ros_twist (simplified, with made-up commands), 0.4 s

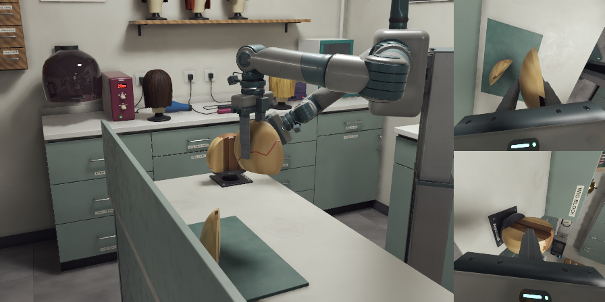R 578 90 152, 78 38 -50, 45 22 86, 0. L 419 594 283, 0 0 -100, -40 -92 0, 49. Base. Camera 94 1742 635, 32 -91 -28, -94 -33 -1

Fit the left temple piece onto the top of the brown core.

right_twist: {linear: {x: 0.000, y: 0.000, z: 0.000}, angular: {x: 0.00, y: 0.00, z: 0.00}}
right_gripper: {position: 0.000}
left_twist: {linear: {x: 0.096, y: -0.213, z: 0.016}, angular: {x: -0.01, y: 0.00, z: 0.55}}
left_gripper: {position: 0.038}
cmd_vel: {linear: {x: 0.000, y: 0.000}, angular: {z: 0.000}}
